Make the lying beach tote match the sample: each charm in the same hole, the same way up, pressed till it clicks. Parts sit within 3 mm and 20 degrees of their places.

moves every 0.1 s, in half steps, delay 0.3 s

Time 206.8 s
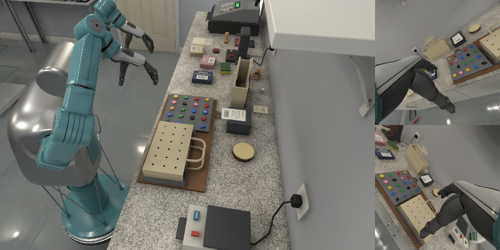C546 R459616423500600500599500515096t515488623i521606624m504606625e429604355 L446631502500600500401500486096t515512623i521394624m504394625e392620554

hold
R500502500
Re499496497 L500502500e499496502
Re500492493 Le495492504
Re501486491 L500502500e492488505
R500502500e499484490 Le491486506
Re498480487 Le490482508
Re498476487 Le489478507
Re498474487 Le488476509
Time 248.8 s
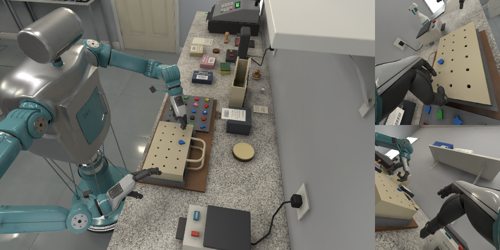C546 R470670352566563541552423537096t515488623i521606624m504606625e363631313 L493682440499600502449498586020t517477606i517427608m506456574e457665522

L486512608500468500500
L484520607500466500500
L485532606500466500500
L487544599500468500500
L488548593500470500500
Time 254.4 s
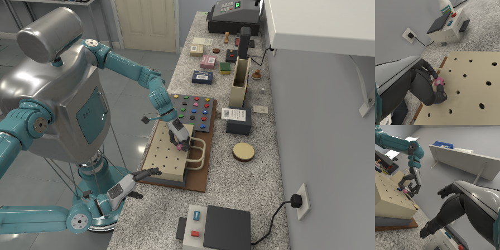C546 R470670352566563541552423537096t515488623i521606624m504606625e363632313 L495684402500600499423501564011t517472607i518436608m507456566e458657486

hold
L502498501
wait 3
L500502500500500504500
L500506500501500514500e505484499
L501510498499500521500e508474498
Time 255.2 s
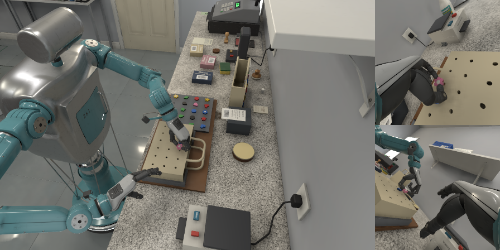C546 R470670352566563541552423537096t515488623i521606624m504606625e363632313 L495684402500600499423501564011t517472607i518436608m507456566e458657486

L503510499500500523500e507472497
L503508499499500518500e505478496
L500508500e504486500
L502508501e504492505
L502510501e502496504
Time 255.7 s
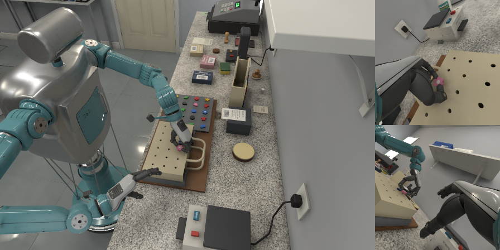C546 R470670352566563541552423537096t515488623i521606624m504606625e363631313 L495686402484599499424489564011t517472607i518436608m507456566e459652485

L500510500e502498501
L500510500
L502508501
hold
hold
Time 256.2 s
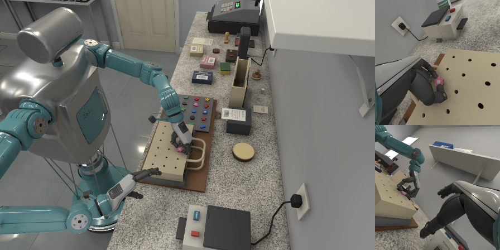C546 R470670352566563541552423537096t515488623i521606624m504606625e363631313 L495688402484599499424488564011t518472606i518436608m507456566e460651486

L500504500
hold
L500500500
hold
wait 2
L500502500t499499500i500503499m500500499
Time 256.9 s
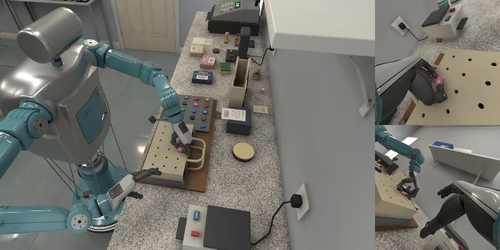C546 R470670352566563541552423537096t515488623i521606624m504606625e363632313 L495688402484599499424488564011t518472606i518436608m507456566e460651486

L500504500t500499500i500501500m500500499
Lt500501500i500499500m500500501
Lt500502500i500498500m500500501
Lt500503500i500497500
Lt500504500i500497500
Li500497500
L500500500t500501500m500500501
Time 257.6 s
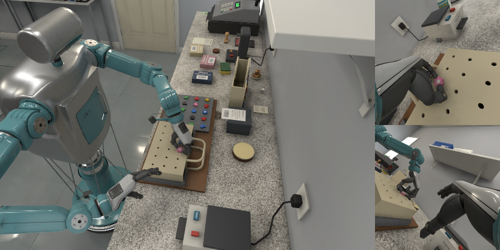C546 R470670352566563541552423537096t515488623i521606624m504606625e363632313 L495689402484599499424488564013t518473606i518435608m507456567e460651486

L500494500
L500474500e506474501
L494464506502500497500m500500502e510462511
L480474518506500487500i499499500m500500504
L470494526507502481500t499500500m500500505
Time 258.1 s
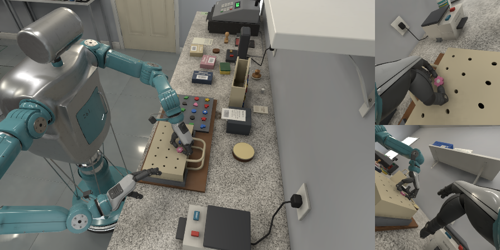C546 R470670352566563541552423537096t515488623i521606624m504606625e363632313 L495688402484599499424488564017t518476606i518431608m506456567e460649486

L475508522505502484500m500500504
L486518512503500490500m500500503
L494522506
L497524501
L500526500
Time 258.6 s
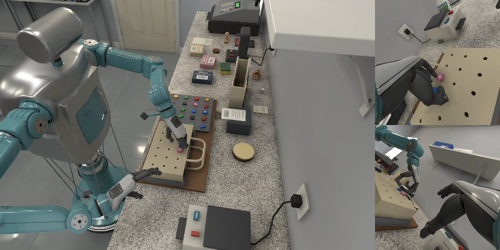C546 R470670352566563541552423537096t515488623i521606624m504606625e363632313 L491685407496600503423495564017t517476606i517430608m506456573e462647493

L498532499
L497540501
L496542502
L495540501i499497505
Li499496507
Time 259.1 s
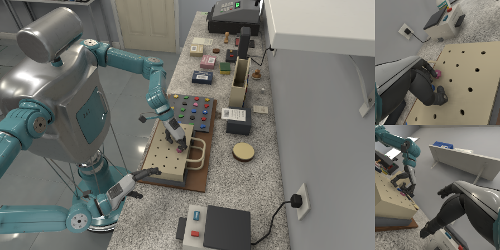C546 R470670353566563541551423537096t515488623i521606624m504606625e363632313 L491688407498600502423498564016t517476606i518432604m506456574e462650494

L493538503i498496508
Li498495509
L493520503t500502500i498491509
L493480503i498489510
L503454514i498489508
